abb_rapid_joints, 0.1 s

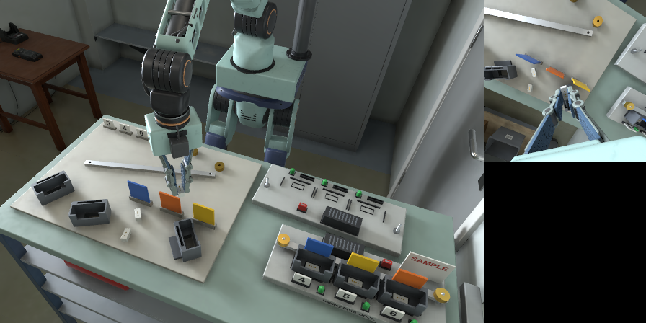R joints 7 39 13 78 -10 63 -32, 611 13 1032, 0 -1 -100, -64 77 -1, 13. Torso joints 405. Base. Camera 1070 284 1616, -69 -20 -70, -32 95 5
MoveAbsJ [6.8,39.4,13.1,78.2,-9.9,63.3,-31.7], vmax, fine, tool0;
g_MoveTo 12.7;
Set_torso [405.5];
Set_base [0.0,0.0,0.0];

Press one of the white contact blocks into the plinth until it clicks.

MoveAbsJ [3.2,36.8,14.7,82.7,-10.3,62.0,-30.7], vmax, fine, tool0;
g_MoveTo 0.0;
Set_base [0.0,-0.1,0.0];
